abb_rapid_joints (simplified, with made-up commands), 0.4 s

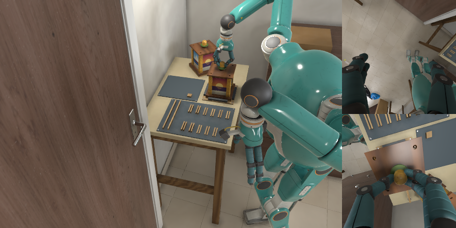R joints 74 143 -81 139 -73 62 -130, 198 -470 194, 4 -1 -100, 77 -63 4, 17, tips 0 -17 145, 12 19 146, -12 17 146. L joints 110 90 -61 98 -65 115 -49, 398 352 417, 0 -1 -100, 0 -100 1, 126, tips 0 75 145, 12 -74 147, -12 -74 147. Torso joints 466. Base. Camera 671 896 1111, -10 -74 -66, -98 17 -5
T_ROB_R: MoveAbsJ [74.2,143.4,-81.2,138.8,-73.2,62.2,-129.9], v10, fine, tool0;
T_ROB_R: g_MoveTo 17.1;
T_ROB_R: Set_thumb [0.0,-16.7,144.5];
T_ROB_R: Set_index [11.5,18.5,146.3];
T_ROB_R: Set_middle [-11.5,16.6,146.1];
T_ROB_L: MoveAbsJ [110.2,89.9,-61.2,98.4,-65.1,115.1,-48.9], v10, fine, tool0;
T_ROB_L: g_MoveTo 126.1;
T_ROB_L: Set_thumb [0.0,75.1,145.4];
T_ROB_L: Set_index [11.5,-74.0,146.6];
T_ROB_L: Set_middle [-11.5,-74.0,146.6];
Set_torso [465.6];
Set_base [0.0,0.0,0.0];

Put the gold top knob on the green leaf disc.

T_ROB_R: MoveAbsJ [67.9,142.2,-76.0,139.6,-73.7,60.8,-76.1], v80, fine, tool0;
T_ROB_R: g_MoveTo 2.2;
T_ROB_R: Set_thumb [0.0,-7.9,141.5];
T_ROB_R: Set_index [11.5,9.5,143.3];
T_ROB_R: Set_middle [-11.5,9.8,144.1];
T_ROB_L: MoveAbsJ [110.3,89.9,-61.1,98.4,-65.1,115.2,-48.8], v10, fine, tool0;
Set_base [0.0,0.1,0.0];
